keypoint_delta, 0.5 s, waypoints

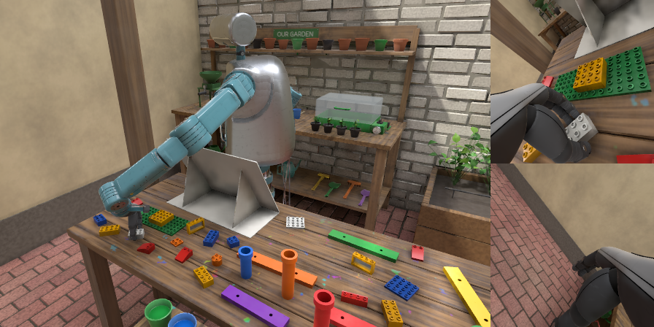R -8 438 1945, 0 100 0, -95 0 32, 96, tips 15 -12 123, 21 106 124, 4 106 125. L -387 633 898, 0 100 -1, 16 -1 -99, 39, tips 15 -19 124, 24 -74 125, 6 -73 125. Base. Camera 654, -1 40 92, 100 2 0

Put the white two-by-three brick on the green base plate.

R501500500499500500499499499t500500500 L499500499500500516504500487t500495500i500510500m500508500 B500500500
